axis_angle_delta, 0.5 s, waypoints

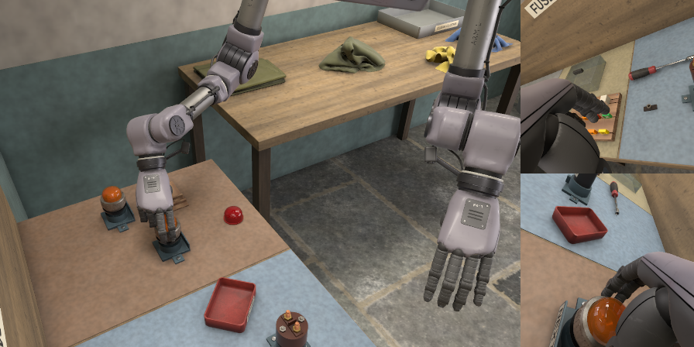R 455 -309 73, -1 -1 -100, 79 62 -1, 64, tips 15 7 124, 24 86 125, 5 87 126, -11 40 66, -27 37 59. L 496 276 249, 0 0 -100, -100 0 0, 96, tips 15 12 123, 26 -105 124, 5 -106 125, -16 -106 122, -40 -102 103. Base. Camera 1069 230 819, -72 -35 -60, -43 90 0

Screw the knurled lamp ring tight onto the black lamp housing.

right position: 0.2 0.0 0.1; rotation: 0.02 -0.01 1.00 32.8; gripper: 6.5; thumb: 0.0 0.0 0.0; index: 0.0 0.0 0.0; middle: 0.0 0.0 0.0; ring: 0.0 0.0 -0.1; little: 0.0 0.0 -0.1
left position: 0.0 0.0 0.0
base: 0.0 0.0 0.0
